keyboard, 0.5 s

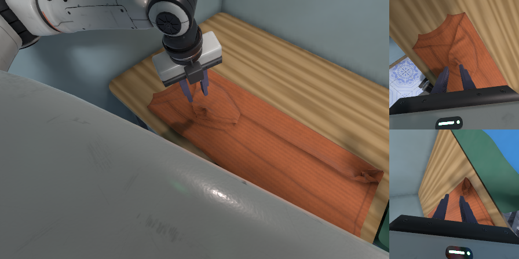R 461 394 99, -5 67 74, -1 74 -67, 34. L 6 384 335, 14 97 22, 92 -21 34, 34. Base. Head 29 60. Camera 1308, 0 87 50, 100 0 0

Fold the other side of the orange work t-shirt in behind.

R> a1 f1 w7 k3 q1 l1 x5 L> d2 w4 k1 q2 x5
